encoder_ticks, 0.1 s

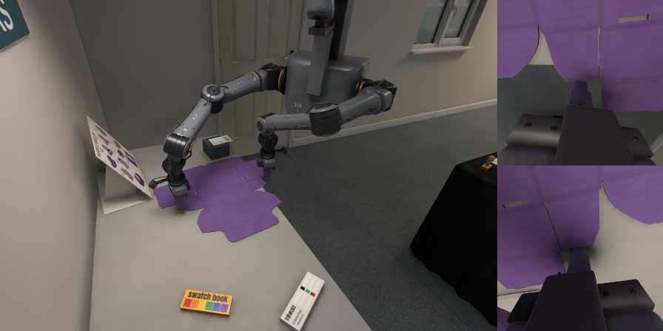R joints 86 22 -113 41 -69 15 -39, 645 -319 16, 2 -1 -100, 47 88 0, 0. L joints 89 -15 -111 98 -70 -3 158, 275 -116 14, -1 2 -100, -71 -71 -1, 0. Torso joints 356. Base. Camera 1201 343 760, -72 -43 -55, -53 85 2
3024,2297,759,2509,1258,2220,1601,0,3062,1877,782,3165,1248,2015,3845,0,356,0,0,2048

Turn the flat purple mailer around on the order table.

3020,2304,779,2510,1239,2213,1657,0,3088,1932,766,3206,1260,2000,3781,1,355,0,0,2048
